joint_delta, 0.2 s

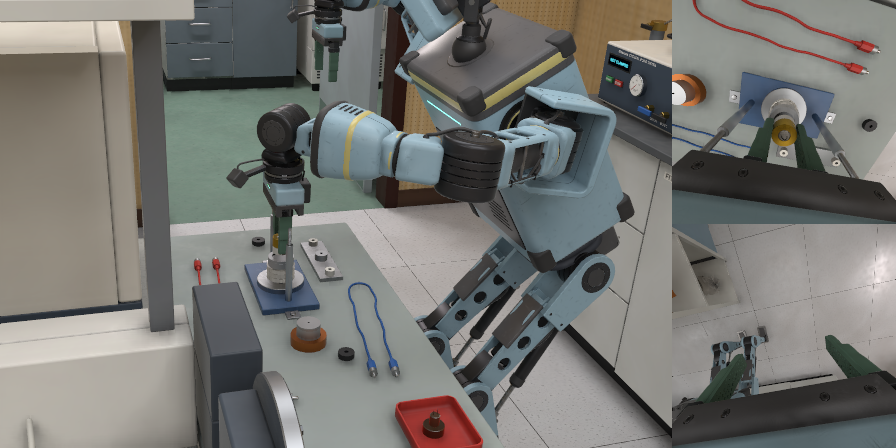R joints 60 115 -6 127 123 -96 31, 305 -421 215, 0 0 -100, 0 -100 0, 110. L joints 131 41 -95 85 -83 92 -138, 584 260 93, 1 0 -100, -2 -100 0, 29. Torso joints 358. Base. Camera 901 1500 716, -29 -86 -42, -95 30 4

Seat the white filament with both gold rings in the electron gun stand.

R500500500500500500500500 L496501499501497496501490 B500500500
